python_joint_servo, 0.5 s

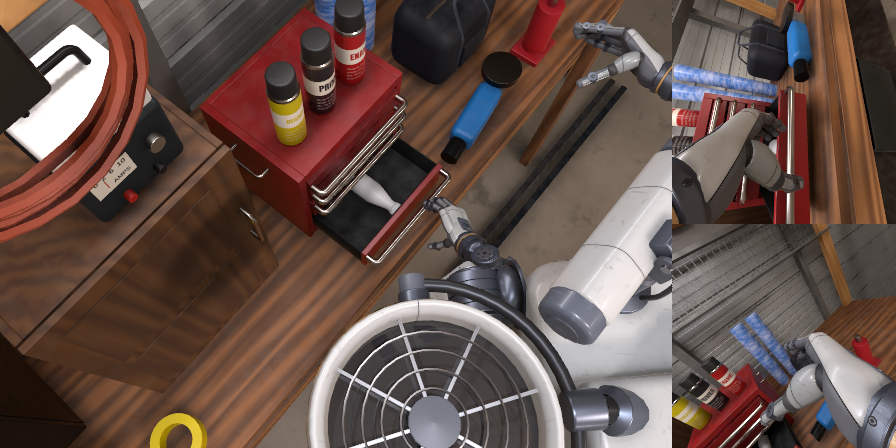R joints 36 44 -13 114 -109 52 -111, 508 -99 534, 19 93 -31, 98 -17 8, 96, tips 15 -12 123, 21 106 124, 4 106 125, -13 107 122, -28 104 102. L joints -4 29 -55 114 -43 -80 42, 339 152 131, 23 54 -81, -97 22 -14, 76, tips 15 -1 125, 21 -92 125, 4 -92 126, -13 -92 122, -28 -94 107. Torso joints 810. Camera -136 392 1432, 36 0 -93, -9 -100 -3
right.servo_j([0.629, 0.773, -0.233, 1.997, -1.903, 0.903, -1.938])
right.gripper.move(0.096)
right.move_thumb(0.015, -0.012, 0.123)
right.move_index(0.021, 0.106, 0.124)
right.move_middle(0.004, 0.106, 0.125)
right.move_ring(-0.013, 0.107, 0.122)
right.move_little(-0.028, 0.104, 0.102)
left.servo_j([-0.073, 0.499, -0.956, 1.981, -0.753, -1.394, 0.741])
left.gripper.move(0.076)
left.move_thumb(0.015, -0.001, 0.125)
left.move_index(0.021, -0.092, 0.125)
left.move_middle(0.004, -0.092, 0.126)
left.move_ring(-0.013, -0.092, 0.122)
left.move_little(-0.028, -0.094, 0.107)
torso.move(0.810)

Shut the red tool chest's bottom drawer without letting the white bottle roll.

right.servo_j([0.627, 0.774, -0.232, 1.998, -1.903, 0.902, -1.939])
left.servo_j([-0.085, 0.400, -0.996, 1.760, -0.842, -1.355, 0.928])
left.move_index(0.021, -0.093, 0.126)
